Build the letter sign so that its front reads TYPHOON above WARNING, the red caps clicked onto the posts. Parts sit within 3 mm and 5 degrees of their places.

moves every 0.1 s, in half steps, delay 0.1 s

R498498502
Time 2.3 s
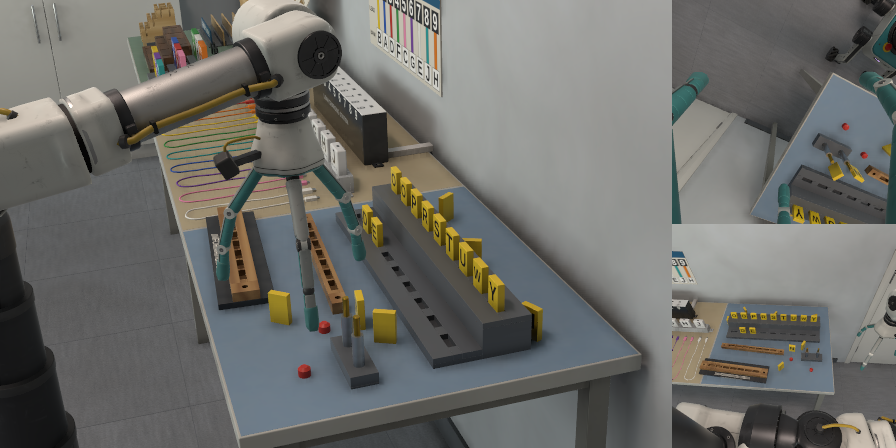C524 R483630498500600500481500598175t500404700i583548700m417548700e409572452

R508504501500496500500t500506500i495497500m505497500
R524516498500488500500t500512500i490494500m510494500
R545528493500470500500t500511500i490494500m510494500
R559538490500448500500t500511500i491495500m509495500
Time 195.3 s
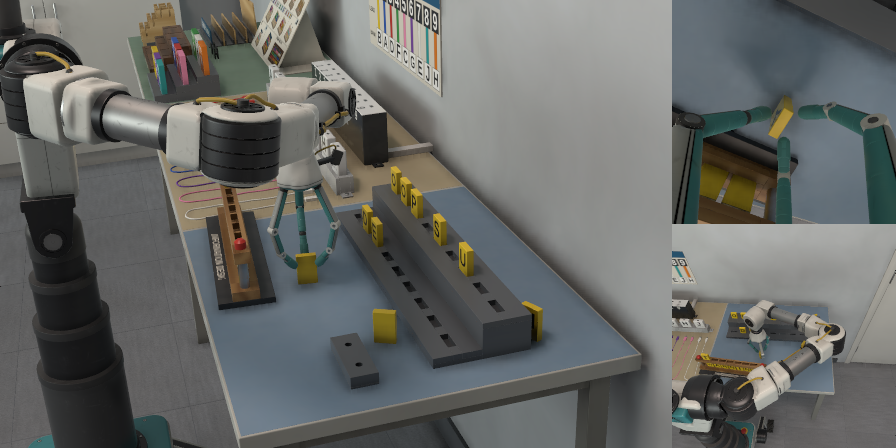C524 R478690630500600500511500401033t500479700i520512699m479512699e464602544

Rt500506500i497498500m504498500
Rt500506500i496498500m504498500
Rt500506500i496498500m504498500
Rt500502499i496498500m504497500
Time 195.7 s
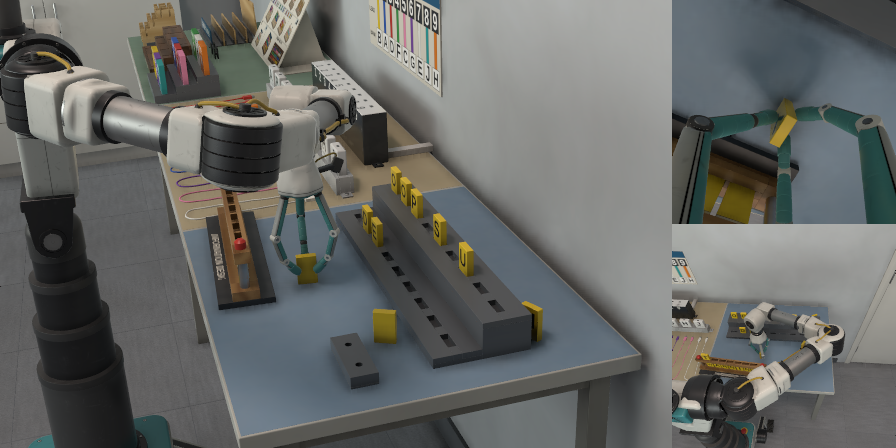C524 R478693630500600500511500401021t500486700i516510699m484510699e464604544

Rt500500499i496497500m500499500
Ri496497500m499500500
Ri496497500
Rt500504499i497497499m505497499
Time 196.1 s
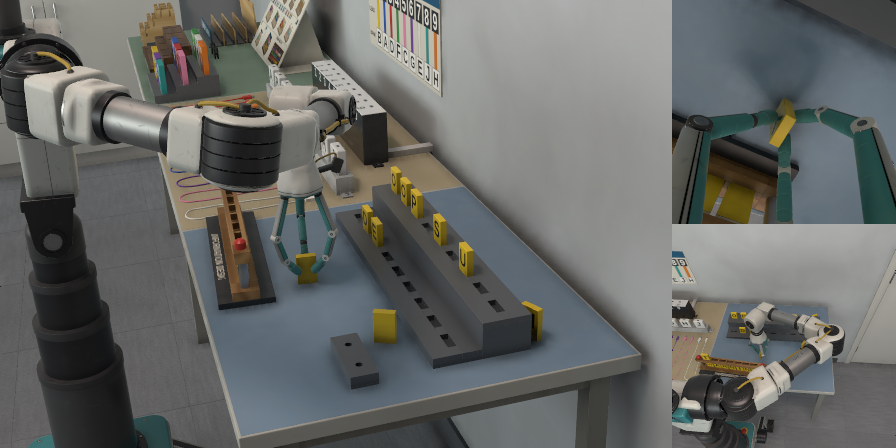C524 R478693630500600500511500401018t500486700i512508700m485509700e464604544

R496488503t500509497i492494496m511493496
R493472507498498500500t500513495i487491494m515490494e502484500
R484456518498492500500t500514495m510492495e507476507
R474444533500480500500i492491496m505492497
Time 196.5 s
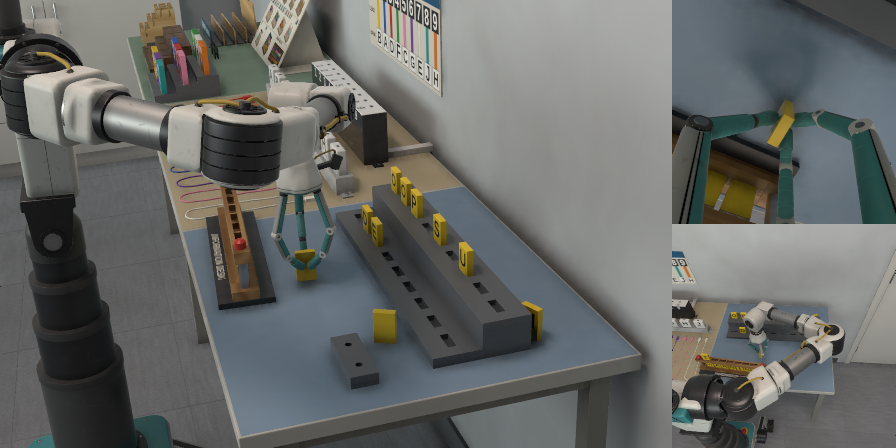C524 R477690631500600500512500401009t500487699i506507698m493507697e464603544

R461440547500462500500t500512496i492491496m508492496
R452436560502440500500
R446438570502424500500
R440442575502414502500
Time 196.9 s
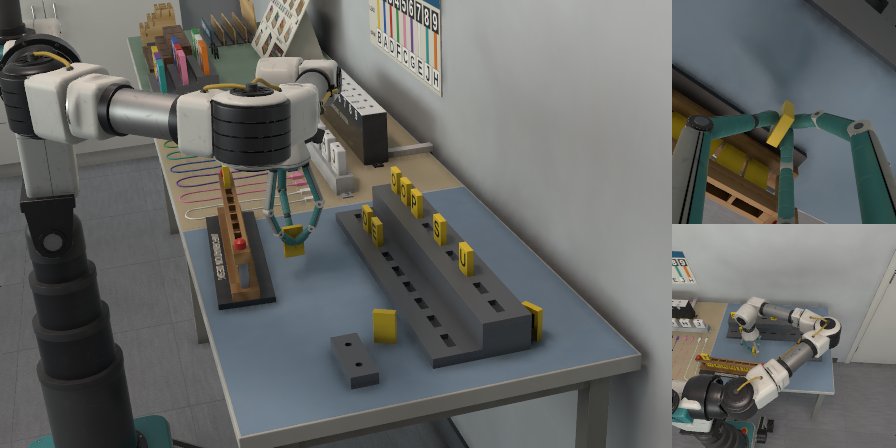C524 R471681639500600501535501406008t500487699i506507697m494507697e468599549

R437446578502408502500
R437448580502408502500e532476577
R437450580502406502500e530472581
R435452580502408502500
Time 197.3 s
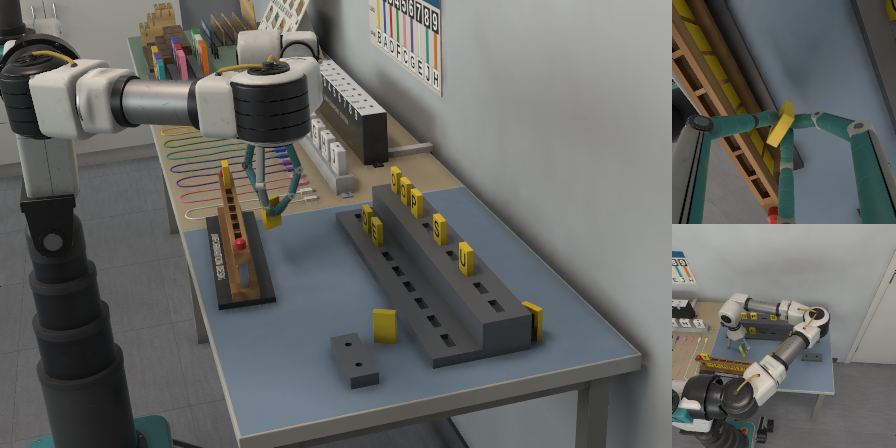C524 R462672651498600501577502436008t500487699i506507697m494507697e474595561

R435452582502408502500
R434456584502408502500
R434460584502412502500
R435466582500422502500m506491497
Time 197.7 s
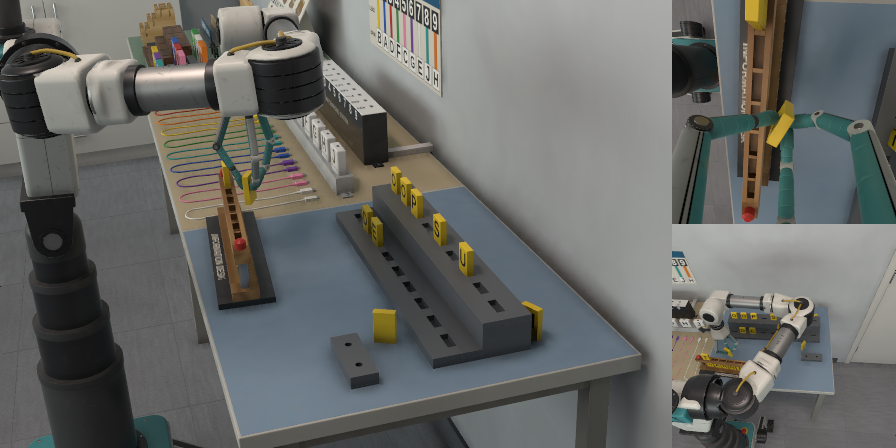C524 R452665665497600501599503483008t500487699i506507697m494507697e479591578

R440478573500440502500
R452492560500462502500
R464506542
R479512525
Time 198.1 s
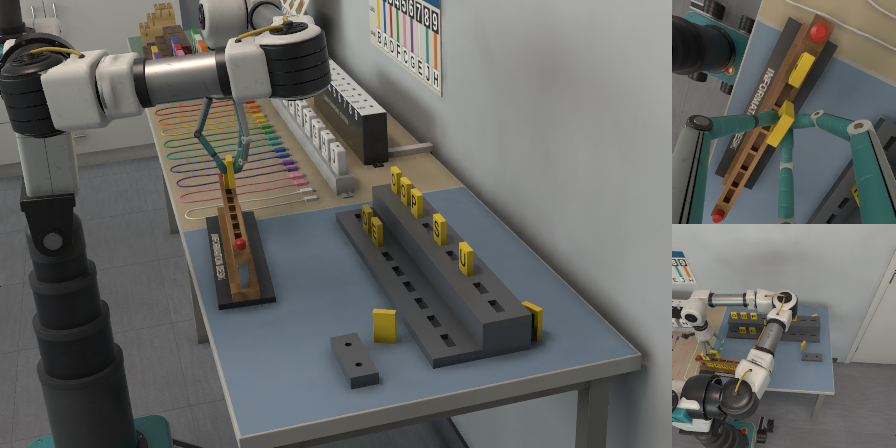C524 R443662676496600499599504516008t500487699i505507697m494507697e481590595

R488512513502498500500
hold
hold
hold
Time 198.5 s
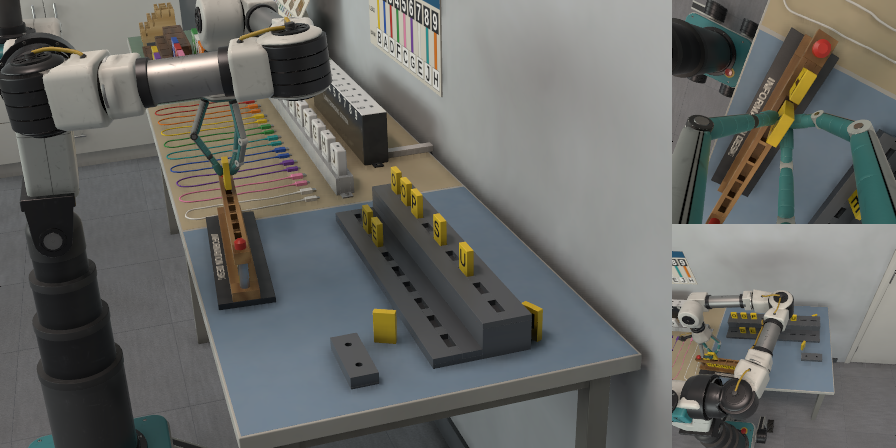C524 R441664679495600500598505518008t500487699i505507697m494507697e481591598

hold
R498502502
R497506504500500502500
R497510506
R497510506500498502500
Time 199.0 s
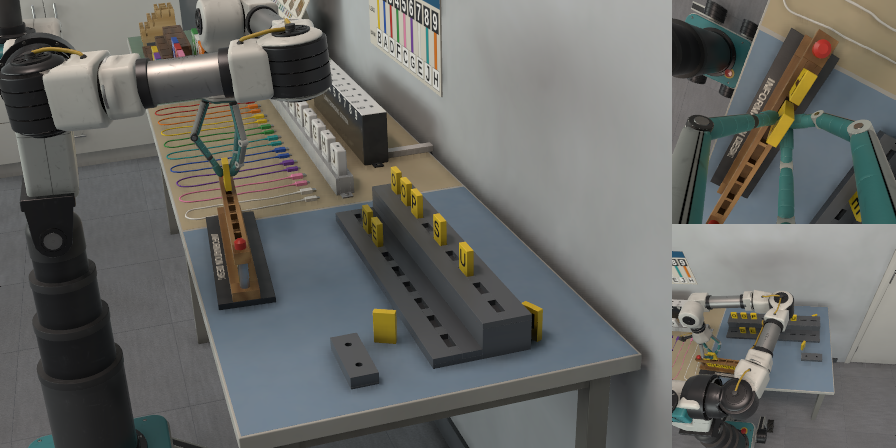C524 R441665679494600500598505518008t500487699i505507697m494507697e481592598

R497510504
R498510502i493490496
R498512500
R498512502
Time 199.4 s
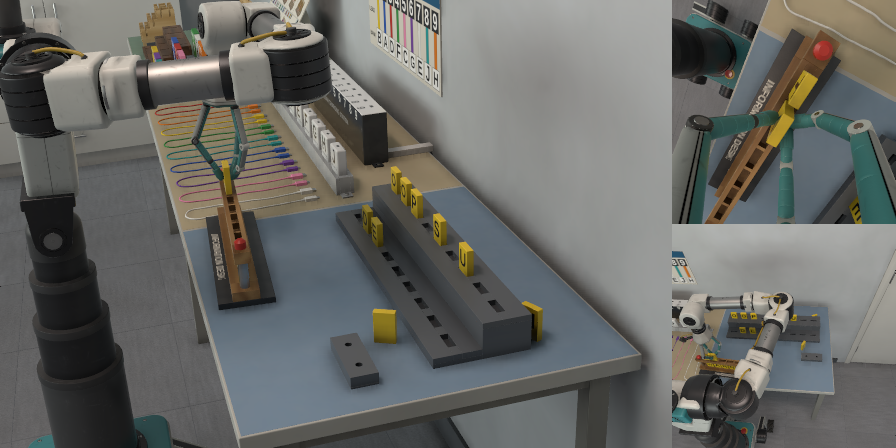C524 R441667679494600500598506518008t500487699i506507697m494507697e481593599

R498512502
R498510502
R498510502
R498512502
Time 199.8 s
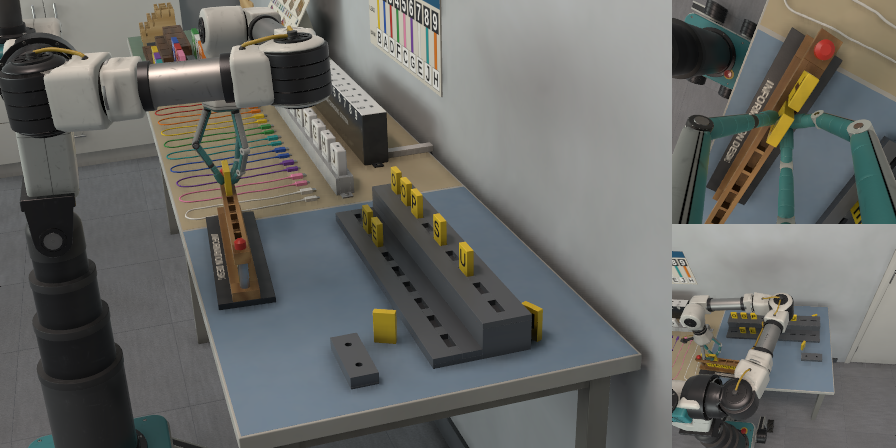C524 R441669679494600500598506518008t500487699i506507697m494507697e481594598

R498510502
hold
Ri492492496m507492496
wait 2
R498500502t500506498i496496498m503496498
R498498502t500499500i501500500m500500501
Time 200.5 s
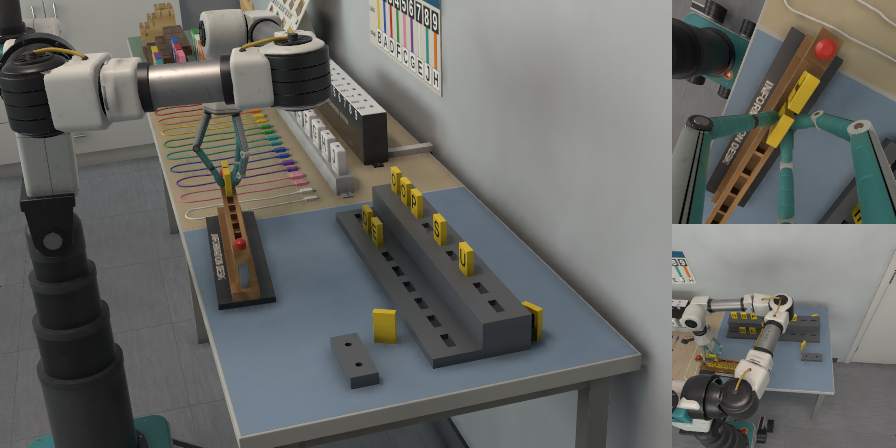C524 R441670679494600500598506518008t500487699i505507697m494507697e481595599

Ri501500500m499500500
Rt500499500i502500500m499500500
Rt500499500i502501500m498501500
Rt500498500i503501500m497501500
Rt500491500i511504501m490504501
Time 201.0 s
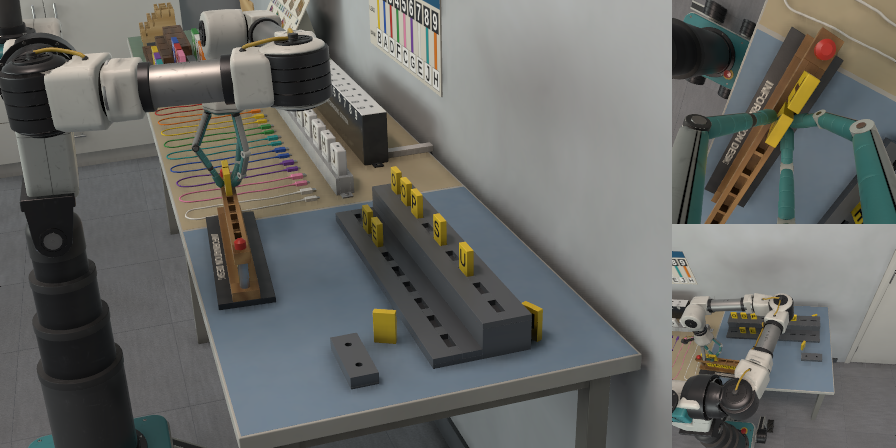C524 R441670679494600500598506518013t500484699i507509697m493509697e481595599

R496494499t500486500i516506502m484506502
R496474499i514505502m486505502e498480498
R498448500
R502420500i503501500
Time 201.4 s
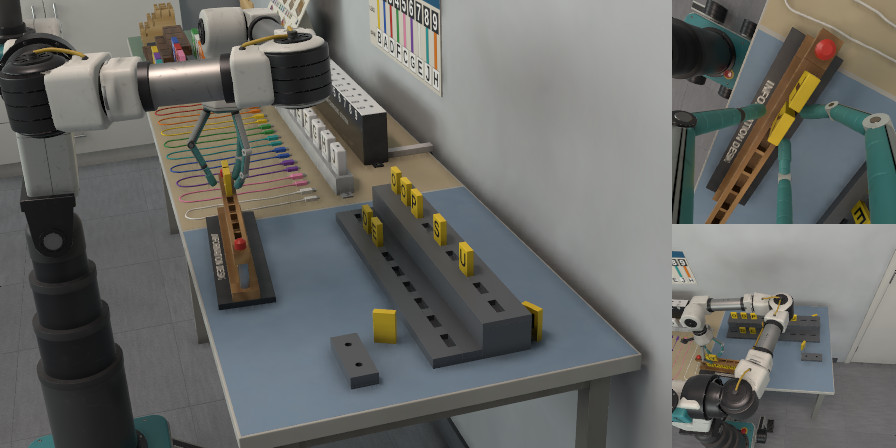C524 R441668679494600500598506518043t500470699i524514699m477514699e481594598

R510406499m498500500
R533422496i501500500
R560448492
R597480486498498498500
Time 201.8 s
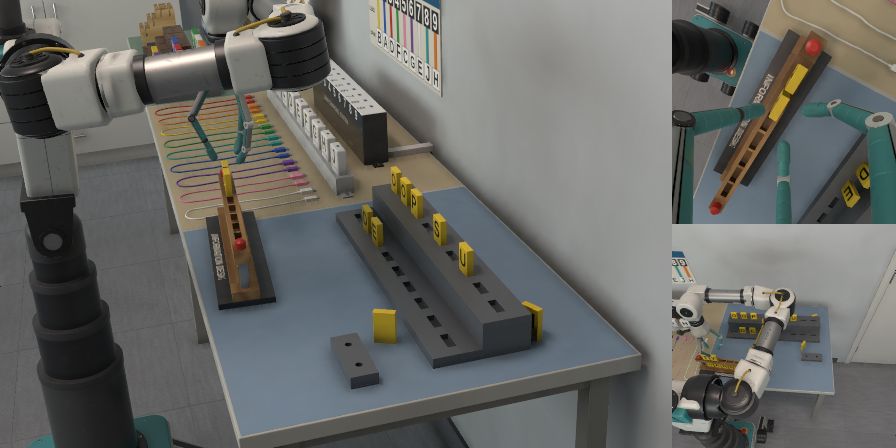C524 R444655679494600500598506518046t500470699i525515699m474514699e480587597

R623502482
R642514478499496496500
R650520477e497512449
R654522476499496496500
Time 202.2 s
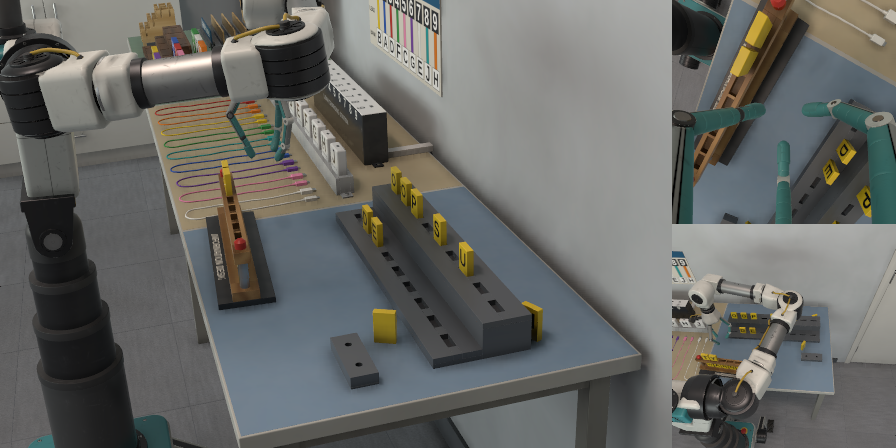C524 R464655675495600499598505520047t500470699i526515699m474514699e480588589

R654522476501496496500
R656524476501496494500
R657522474501496494500
R657522474499496494500
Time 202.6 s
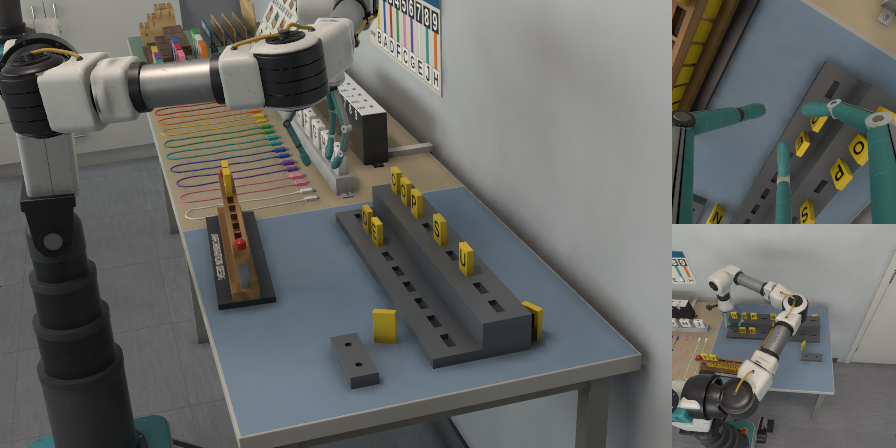C524 R490659671496600500597504522047t500470699i526515699m474514699e480590584

R654522476499496494500
R650524477499496494500
R642524478
R613528483
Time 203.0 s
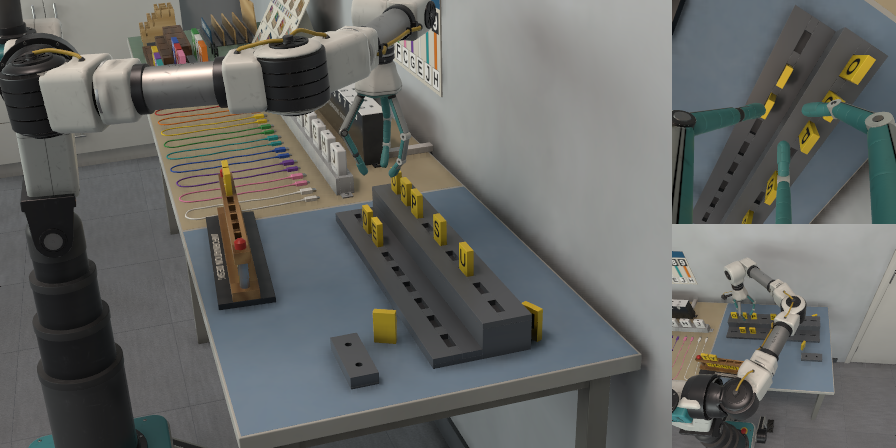C524 R516663667498600499597502524047t500470699i526515699m474514699e480593586

R582534487501498496500
R545532494
R520526499
hold
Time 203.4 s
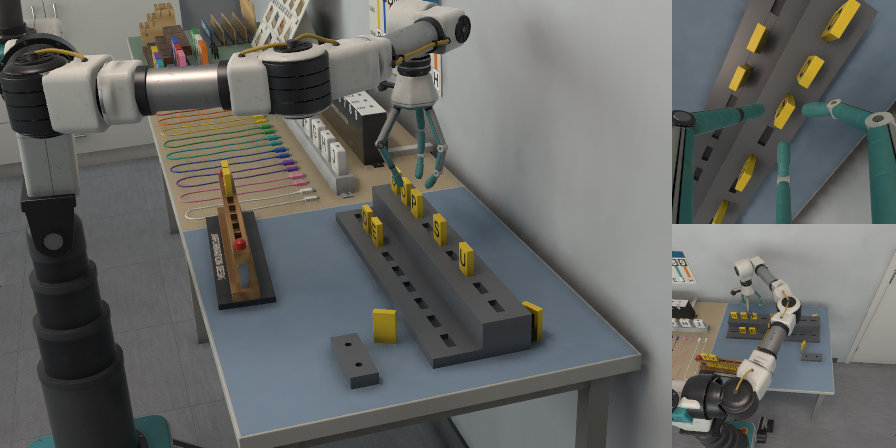C524 R530669664499600499597502525047t500470699i526515699m474514699e481595591

hold
R498500502
hold
hold
hold
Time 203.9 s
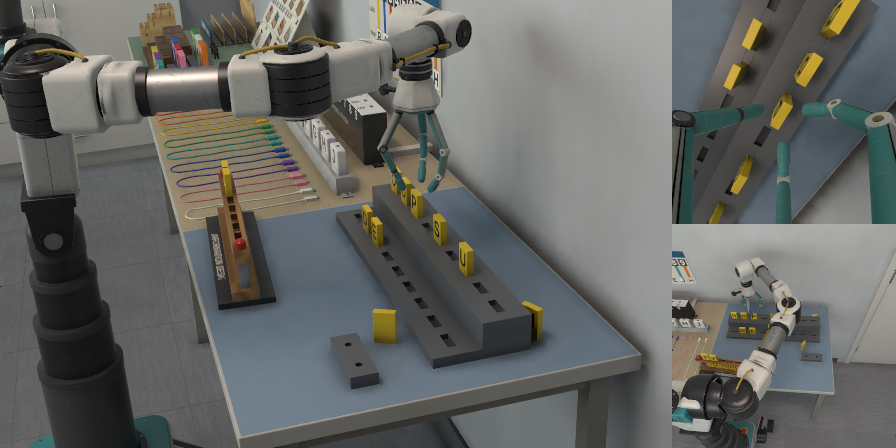C524 R531670664500600499597501525047t500470699i526515699m474514699e481596591

R498512502500500498500t500504500i496498500m504498500
R498528502
R498542500t500504500i496498500m504498500
R498544500t500504500i496498500m504498500
R496536501i496498500m504498500
